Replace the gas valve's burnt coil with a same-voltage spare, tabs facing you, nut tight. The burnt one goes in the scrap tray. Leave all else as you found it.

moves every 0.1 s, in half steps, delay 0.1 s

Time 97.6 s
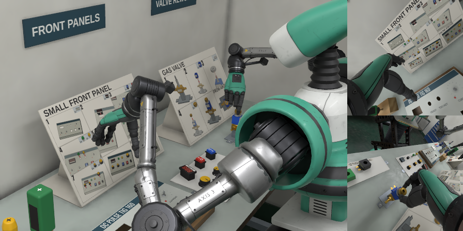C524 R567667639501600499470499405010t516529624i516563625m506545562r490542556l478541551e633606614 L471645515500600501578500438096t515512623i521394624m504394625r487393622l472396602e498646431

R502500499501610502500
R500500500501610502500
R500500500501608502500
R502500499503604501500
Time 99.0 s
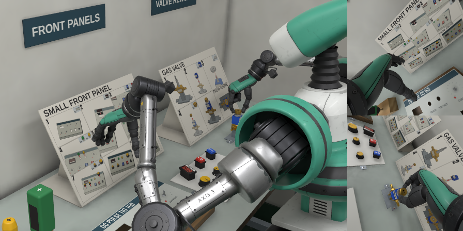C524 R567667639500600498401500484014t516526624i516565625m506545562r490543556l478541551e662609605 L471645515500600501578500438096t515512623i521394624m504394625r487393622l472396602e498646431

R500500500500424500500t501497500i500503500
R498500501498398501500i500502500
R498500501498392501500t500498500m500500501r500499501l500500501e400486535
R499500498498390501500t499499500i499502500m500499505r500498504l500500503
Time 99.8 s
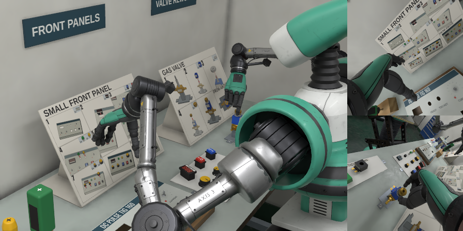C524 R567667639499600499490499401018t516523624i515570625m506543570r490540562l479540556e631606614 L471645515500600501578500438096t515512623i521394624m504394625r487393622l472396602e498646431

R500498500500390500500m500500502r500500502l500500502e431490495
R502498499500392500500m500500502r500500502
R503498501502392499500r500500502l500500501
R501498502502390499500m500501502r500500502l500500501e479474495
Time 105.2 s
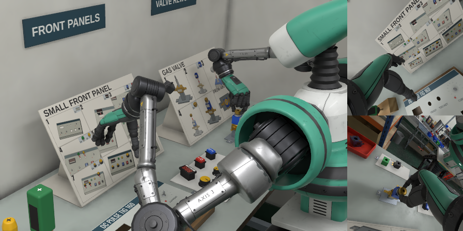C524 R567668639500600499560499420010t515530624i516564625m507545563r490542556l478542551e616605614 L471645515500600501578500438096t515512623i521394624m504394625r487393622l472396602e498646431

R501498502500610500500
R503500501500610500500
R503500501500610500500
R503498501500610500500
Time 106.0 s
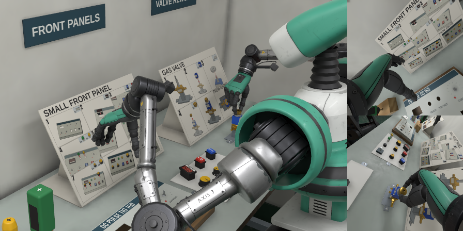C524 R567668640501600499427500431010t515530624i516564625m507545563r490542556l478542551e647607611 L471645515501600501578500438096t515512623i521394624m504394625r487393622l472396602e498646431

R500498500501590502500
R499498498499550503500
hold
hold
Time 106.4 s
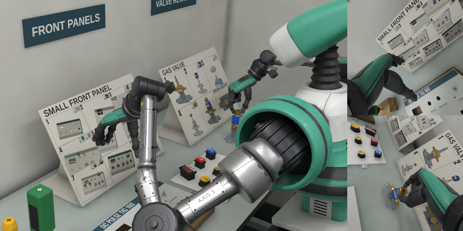C524 R567668640500600498401500485010t515529624i516564625m507545563r490542556l478542551e662609605 L471645515500600501578500438096t515512623i521394624m504394625r487393622l472396602e498646431

hold
Rt502511497i501491497
Rt500501500i500499500
Rt500499500i500501500
R499500498500492500500t500499500i500502500
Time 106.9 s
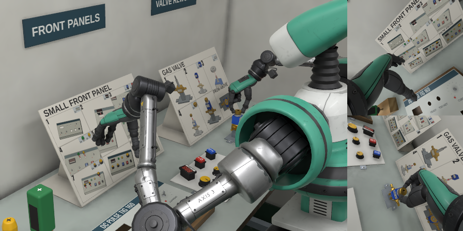C524 R567667640500600498401500485012t515527624i516564625m507545563r490542556l478542551e662609605 L471645515500600501578500438096t515512623i521394624m504394625r487393622l472396602e498646431

R500500500500458500500t501499500i500502500
R500500500500418500500t501499500i500503500
R500498500498396501500t500498500i500503500e413484536
R500500500498392501500t500497500i500502500m500499503r500499502l500499502
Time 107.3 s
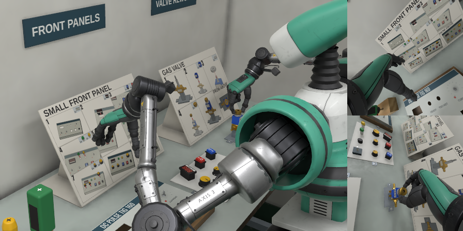C524 R567668639500600499414500449015t515526624i516567625m507545563r490542556l478542551e656609608 L471645515500600501578500438096t515512623i521394624m504394625r487393622l472396602e498646431

R498496501498392501500i500502501m500499506r500499504l500499503
R499498498498390501500t500498500l501497504
R501498497500390500500i500501500m499500506r500499506l501499505
R502500499500392500500m499500506
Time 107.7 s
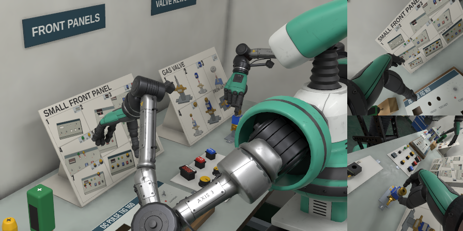C524 R567667639499600499475498403019t515523624i516570626m507544568r490541560l479539554e635607614 L471645515500600501578500438096t515512623i521394624m504394625r487393622l472396602e498646431

R502500499499392498500m500500502r500500504l500500503
R501500502501390497500m500500502r500500502
R501498502502390499500m500500502r500500502l500500502e451484493
R500498500502392499500m500500502e464472493
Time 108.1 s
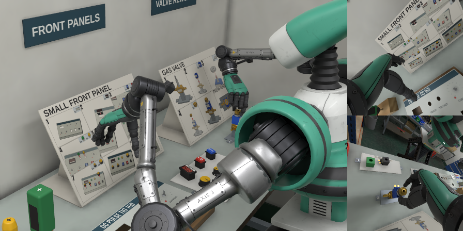C524 R567668639499600499550499413019t515523624i516570625m506544572r490540565l479539558e619607614 L471645515500600501578500438096t515512623i521394624m504394625r487393622l472396602e498646431

R503496501500392500500i499500500
R503498501499390498500e502472496
R503500501502392499500
R501500502502392499500
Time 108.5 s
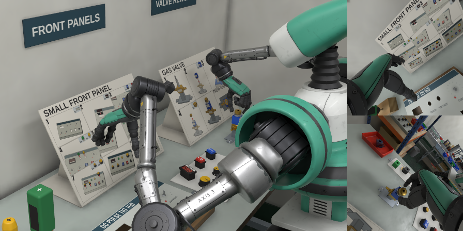C524 R567668639500600499599500483019t515523624i515570625m506544574r490540566l479539559e616600613 L471645515500600501578500438096t515512623i521394624m504394625r487393622l472396602e498646431

R501498502500392500500e540478501
R501498502500392500500
R500498500498392501500
R500500500498392501500
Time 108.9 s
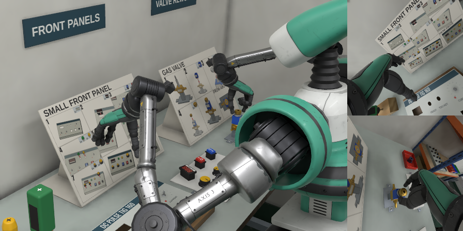C524 R568668640500600499587500549019t515523624i515570625m506544574r490540566l479539559e623597613 L471645515501600501578500438096t515512623i521394624m504394625r487393622l472396602e498646431

R502500499498394501500
R502500499499394503500
R499500498499392503500e606538480
R500500500499392503500
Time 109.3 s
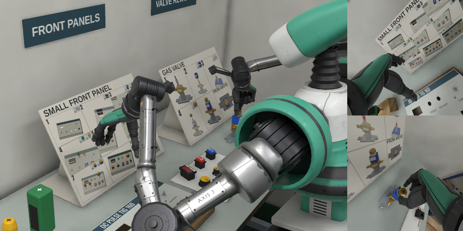C524 R567668640500600498528502596019t515523624i515570625m506544574r490540566l479539559e641599612 L471645515501600501578500438096t515512623i521394624m504394625r487393622l472396602e498646431

R501500502498392501500
R501498502499394503500
R500500500499396503500
R501500502499402503500
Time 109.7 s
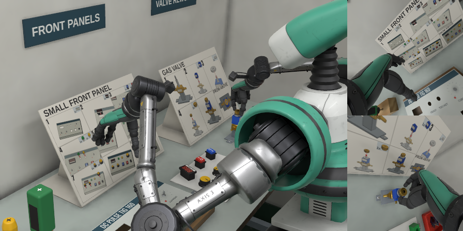C524 R567668639501600499445502583019t515523624i515571625m506544574r490540566l479539559e664610604 L471644515500600501578500438096t515512623i521394624m504394625r487393622l472396602e498647431

R501498504499434503500
hold
R501500502498496504500
hold
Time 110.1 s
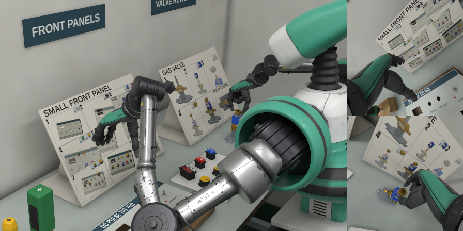C524 R567668640500600499423501564019t515523624i515571625m506544574r490540566l479539559e668612602 L471645515500600501578500438096t515512623i521394624m504394625r487393622l472396602e498647431

hold
R500498500500500500500t500502500
Rt500505500i500496500
Rt500505500
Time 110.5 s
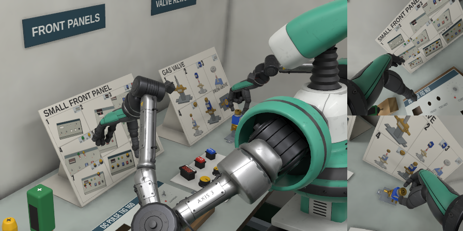C524 R567667640499600499423500564018t515524624i515570625m506544574r490540566l479539559e668612601 L471645515500600501578500438096t515512623i521394624m504394625r487393622l472396602e498647431

Rt500505500i500496500
Rt500499500i500496500
R500500500t500499500i500496500
Rt500502499i501500500
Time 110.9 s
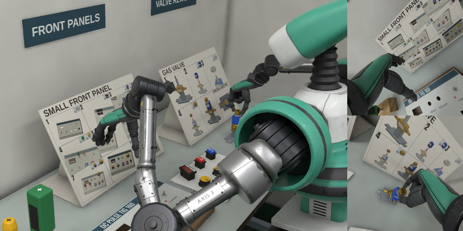C524 R567667640499600499423500564013t515526625i515566625m506544574r490540566l479539559e668612601 L471645515500600501578500438096t515512623i521394624m504394625r487393622l472396602e498647431

R500500500499506498500t501509498i501495498r500500499
R499500498499540498500t501516496i502488496m500500497r500500497l500500498
R499500498501576497500t502522494i503482494l501500497
R499500498502598499500t503520494m500500497r500500497
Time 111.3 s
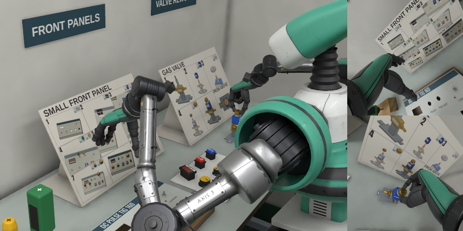C524 R567668640500600498436502577010t514529624i516564624m506544572r490540564l479539558e667611602 L471645515500600501578500438096t515512623i521394624m504394625r487393622l472396602e498647431

R500498500502606499500m500500497r500500497l501501498e426462537
R498498501502608499500i501483494m500500497r500500497l500500498
R498498501503610498500m500500497r500500497l500500498
R500500500503610498500t505519494m500500497r500500497l500500498e394470530
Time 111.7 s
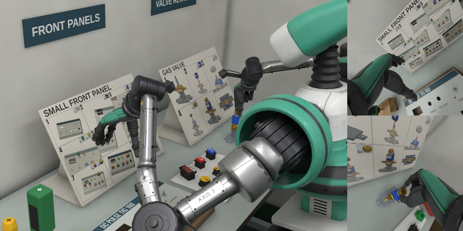C524 R567668639499600498515502599009t514529624i516563624m507544568r490540560l479540555e648603611 L471645515500600501578500438096t515512623i521394624m504394625r487393622l472396602e499646431

R500500500502610496500
R498498501502610496500m500500497r500501498l500501498
R498498501501610497500
R500498500501610497500e421500502
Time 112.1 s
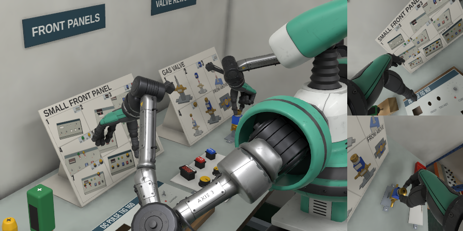C524 R567668639500600499574501568009t514529624i515564624m507544565r491541558l479540553e633601614 L471645515500600501578500438096t515512623i521394624m504394625r487393622l472396602e498646431

R500500500501610497500m500501498r499501498l500501498e427494497
R500500500501610497500
R500498500502610499500e451500495
R500498500502608499500r500502499
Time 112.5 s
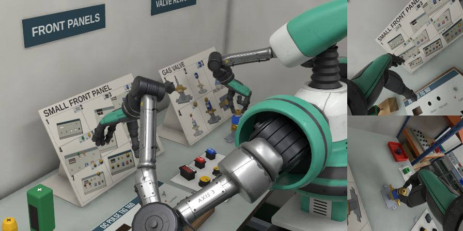C524 R567668639500600499600500496010t515530624i515564625m507545563r490542556l478542551e619601613 L471645515500600501578500438096t515512623i521394624m504394625r487393622l472396602e498646431

R498498501502608499500
R500498500500610500500e494516502
R500498500500610500500
R501498502500610500500
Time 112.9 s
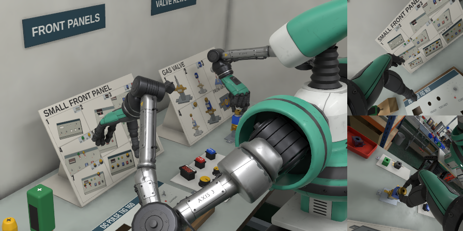C524 R567668639501600499562499421010t516530624i515564625m507545563r490543556l478542551e615603613 L471645515500600501578500438096t515512623i521394624m504394625r487393622l472396602e498646431

R501498502500610500500
R501500502501610502500
R500500500501610502500t501518494
R500498500500610500500
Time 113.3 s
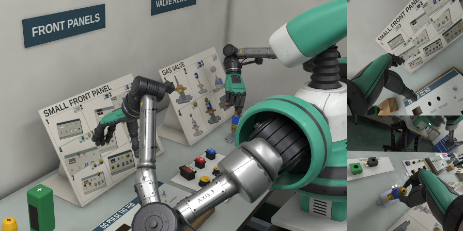C524 R567668639501600499498499400010t516530624i515564625m507545563r490543556l478542551e623605614 L471645515500600501578500438096t515512623i521394624m504394625r487393622l472396602e498646431

R500498500500608500500
R500500500501608502500
R500498500501610502500
R500498500501610502500
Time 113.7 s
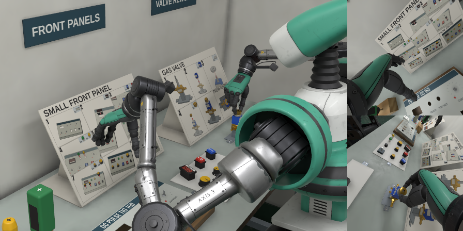C524 R567668640501600499429500430010t516529624i515564624m507545563r490543556l478542551e644606612 L471645515500600501578500438096t515512623i521394624m504394625r487393622l472396602e498646431

R500500500501606502500
R499498498501574502500
R499498498501532502500
hold
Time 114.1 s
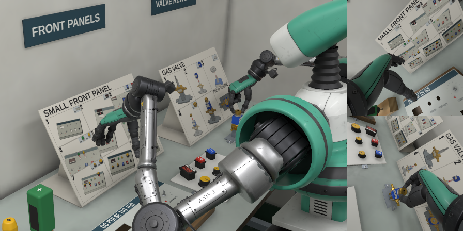C524 R567668639501600498401500484010t515529624i515564624m507545563r490543556l478542551e661609606 L471645515500600501578500438096t515512623i521394624m504394625r487393622l472396602e498646431

R497498499501500502500
hold
Rt502517495i503486496
Rt501507498i501494498
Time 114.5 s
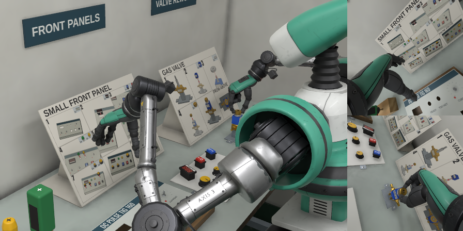C524 R567668639500600499401500485010t515529624i516563624m507545563r490543556l478542551e662609605 L471645515500600501578500438096t515512623i521394624m504394625r487393622l472396602e498646431

Rt500499500i500501500
Rt500499500i499501500
R500500500499496498500t500499500i500502500
R502500499499466498500t500499500i500503500
R502500499500424500500t500498500i500503500
R500500500498398501500t500497500m500500501r500499501l500500501e413482536
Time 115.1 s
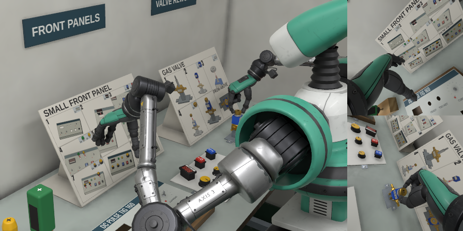C524 R567668639501600499405500469015t515526624i515566625m507545563r490543556l478542551e657608608 L471645515500600501578500438096t515512623i521394624m504394625r487393622l472396602e498646431

R498500501498392501500i499502500m500499505r500498504l500499504
R497498499498392501500i500502501m500498507l500499503
R501502497497390499500i500502501m500499507r500498507l501498505
R501500497497390499500i500502500m500500505r500499505l500500503e391492512
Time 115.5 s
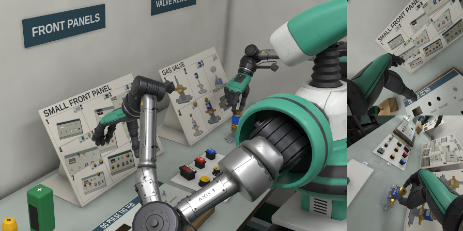C524 R567668640500600499444499417018t515523624i515569625m507544567r490541559l478541554e641606613 L471645515500600501578500438096t515512623i521394624m504394625r487393622l472396602e499646431

R502500499499390498500i500501500m500501504r500500504l500500503
R500498500500392500500r500500502l500500502
R500498500500392500500m499500502r500500502
R503498501499392498500r500500502
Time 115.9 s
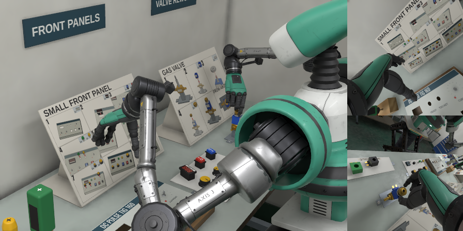C524 R567668639499600499528499404019t515523624i515571625m507544573r490540564l478540558e619605614 L470645515500600501578500438096t515512623i521394624m504394625r487393622l472396602e498646431

R503498501501390497500m500500501l501500501
R502498499502390499500
R503500501500390500500
R501500502500392500500l500499501e512474499
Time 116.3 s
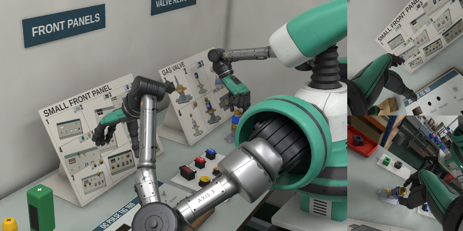C524 R567668639500600499582500443019t515523624i515571625m506544574r490540566l479540559e615603613 L471645515500600501578500438096t515512623i521394624m504394625r487393622l472396602e498646431

R501498502500392500500
R501498502500392500500
R503500501500392500500
R502500499500392500500
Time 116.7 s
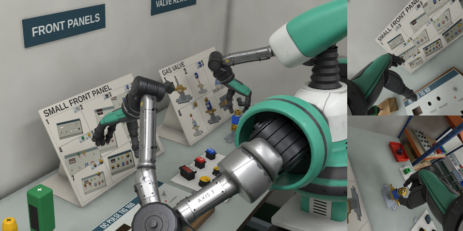C524 R567668639500600499598501518019t515523624i515571625m507544574r490540566l479539560e620599613 L471645515501600501578500438096t515512623i521394624m504394625r487393622l472396602e498646431

R500498500500392500500
R500498500498394501500e583498496
R500500500498394501500
R500500500499392503500e604530481
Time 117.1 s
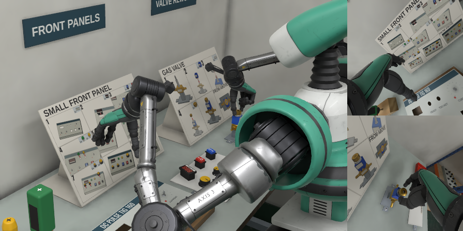C524 R567668640500600498558501582019t515523624i515571625m507544574r490540566l479539560e634598613 L471645515501600501578500438096t515512623i521394624m504394625r487393622l472396602e498646431

R502502499499392503500
R500500500499392503500
R500500500499394503500
R500500500499396503500
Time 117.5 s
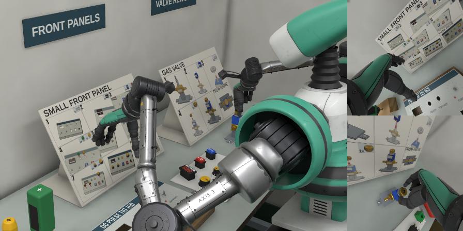C524 R567668639501600499474501597019t515523624i515571625m507544574r490540566l479539560e660607606 L471645515500600501578500438096t515512623i521394624m504394625r487393622l472396602e498646431

R501500502498400501500
R502498503499426503500
R502498503498466504500
hold
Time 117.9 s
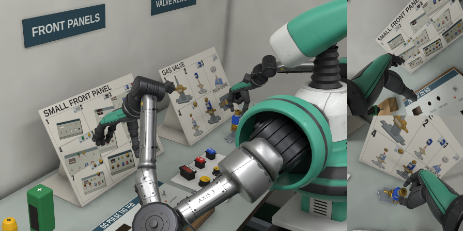C524 R567668639501600500425501567019t515523624i515571625m507544574r490540566l479539560e667610602 L471645515500600501578500438096t515512623i521394624m504394625r487393622l472396602e498646431

R498500501498500501500
R500500500
hold
hold
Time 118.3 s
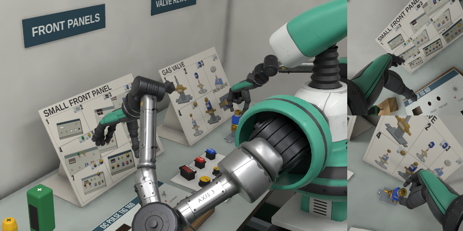C524 R567668639500600499423501564019t515523624i515571625m507544574r490540566l479539560e667611602 L471645515500600501578500438096t515512623i521394624m504394625r487393622l472396602e498646431

hold
R500500500t501503500i500497500
Rt501505500i500495500
Ri500495500
Rt500504500i500495500
Rt500501500i500499500
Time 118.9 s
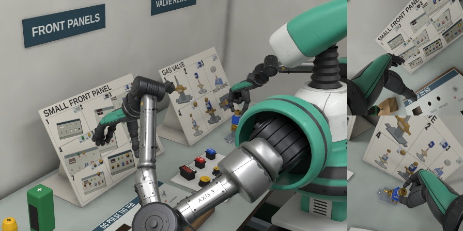C524 R567668639500600499423501564013t515527624i515566625m507544574r490540566l479539560e668611602 L471645515500600501578500438096t515512623i521394624m504394625r487393622l472396602e498646431

Rt500505499i500495499m500500499r500500499l500500499
Rt501512496i502488496m500500497r500500497l501500498
R500500500500506500500t502519494i503482494l501500497
R500500500500538500500m500500497r500500497
R500500500502574499500t501519494i502483494m500500497r500500497l501500497
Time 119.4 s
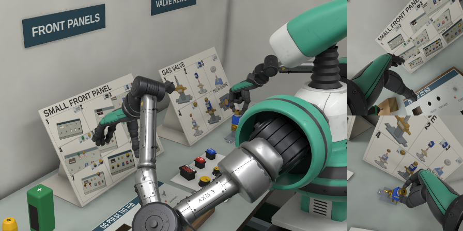C524 R567668640500600498426501567010t515529624i516563625m507544571r490540563l479539557e667610602 L471645515500600501578500438096t515512623i521394624m504394625r487393622l472396602e498646431

R500500500502598499500m500500497r500500497
R500500500502606499500t503519495m500500497r500500497l500500498
R500498500501608497500m500500497r500500497l500500498
R501498502502610496500e397464537
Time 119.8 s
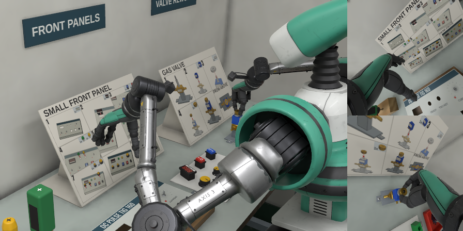C524 R567668639499600498476501597009t514529624i515563625m507544568r490540560l479539555e658607607 L471645515500600501578500438096t515512623i521394624m504394625r487393622l472396602e498646431

R500500500502610496500m500500497r500501497l500501498
R500498500502610496500
R500500500501608497500
R500500500501608497500t503519494m500501498r499501499l500501499e412498507
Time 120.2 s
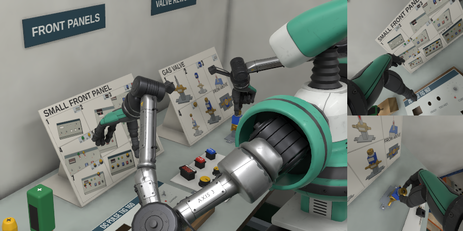C524 R567668640499600499551501586009t514529624i515563625m507544565r491541557l479540552e638602613 L471645515500600501578500438096t515512623i521394624m504394625r487393622l472396602e498646431

R502500499501608497500
R502500499501608497500e426492498
R499500498501608497500t504519494r500502499l500501499e435488494
R499498498502608499500e445492494
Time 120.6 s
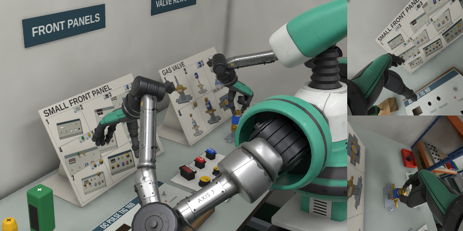C524 R568668639500600499596500527010t514529624i515563625m507545563r490542557l478541551e622601614 L471645515500600501578500438096t515512623i521394624m504394625r487393622l472396602e498646431

R500498500502608499500
R500498500500608500500
R500500500500608500500
R500498500500606500500
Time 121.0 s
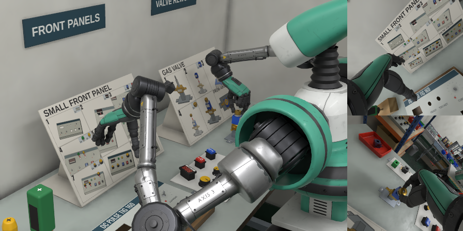C524 R567668639500600500587499451010t515530624i515564625m507545563r490543556l478542551e614602613 L471645515500600501578500438096t515512623i521394624m504394625r487393622l472396602e498646431

R500498500502606499500
R500500500502608499500
R500498500500608500500e564498504
R500500500501606502500
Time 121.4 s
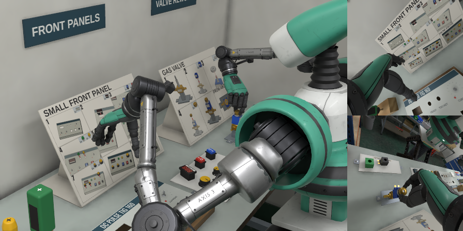C524 R567668639501600499528499404010t515530624i515564625m507545563r490543556l478542551e620606614 L471645515500600501578500438096t515512623i521394624m504394625r487393622l472396602e498646431

R500500500503606501500
R498498501503608501500
R498498501501608502500
R498498501501606502500
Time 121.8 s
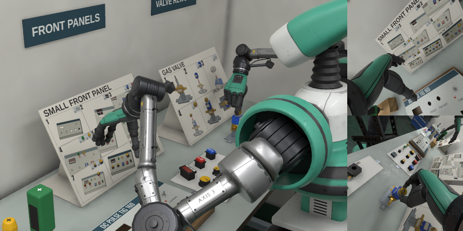C524 R567668639501600499445500416010t514530624i515564625m507545563r490543556l478542551e643606612 L471645515500600501578500438096t515512623i521394624m504394625r487393622l472396602e498646431

R500498500499574503500
R498498501499532503500
R499500498
Rt508518494
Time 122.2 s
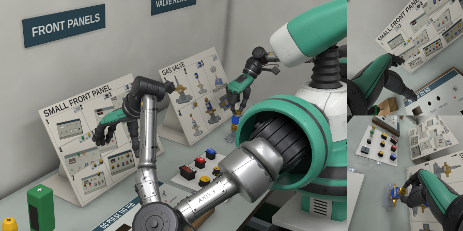C524 R567668640500600498416499446009t512530624i515563625m507545563r490543556l478542551e652607610 L471645515500600501578500438096t515512623i521394624m504394625r487393622l472396602e498646431

R501498497500502500500t508520494i503482494
R501498497500518500500t508526491i504477491
R501500497502540499500t508526490i504476490
R502500496502554499500i504478491
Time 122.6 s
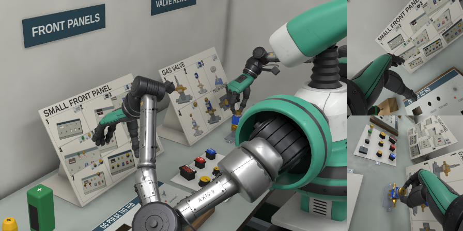C524 R566668640500600498413499450009t512529624i515562625m507545563r490543556l478542551e653607609 L471645515500600501578500438096t515512623i521394624m504394625r487393622l472396602e498646431

R502498496500558500500t510525491i504479492
R502498496500540500500
Rt512522492i503481492
R502498492499504498500t513520493i502482493
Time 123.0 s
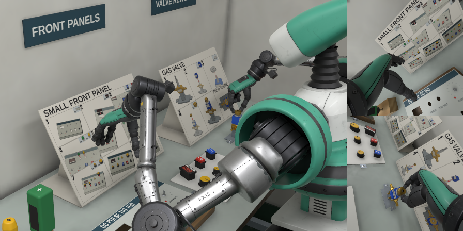C524 R566668640499600499401499483007t510531623i517561625m507545563r490543556l478542551e661609606 L471645516500600500578500438096t515512623i521394624m504394625r487393622l472396602e498646431

Ri502484494
Rt514519494
Rt512516495i502487496
Rt505507499i501495499
Rt499500500i500500499
R502500492t500499500i500501500
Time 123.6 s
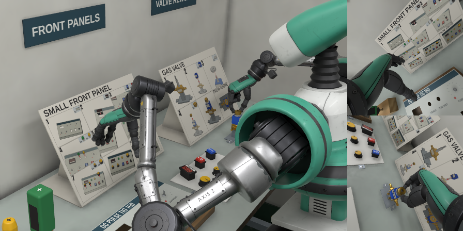C524 R567668641499600498401499485008t510531623i515562625m507545563r490543556l478542551e661609605 L471645516500600500578500438096t515512623i521394624m504394625r487393622l472396602e498646431

R503500493t501499500i500501500
R502486496t502499500i500501500
R502466499t502496500i500504500m500500501
R509442503t504489500i500512500m500500502r500499502l500499501
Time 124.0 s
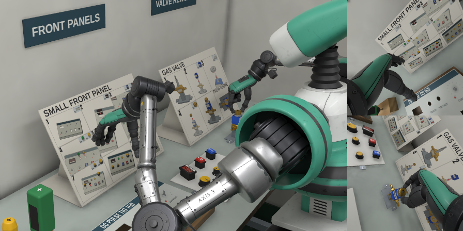C524 R567666639500600498401499485012t509527624i515564625m507545563r490543556l478542551e662608605 L471645515500600501578500438096t515512623i521394624m504394625r487393622l472396602e498646431

R525426507t505485500i500517500m500498507r500498506l501498505
R553432517t504483501i500519501m500498508r500498504l500499504
R580448525t502486500i500514500m499499507r500498506l501499506
R597460530t501491500i500508500m499501505r500499505
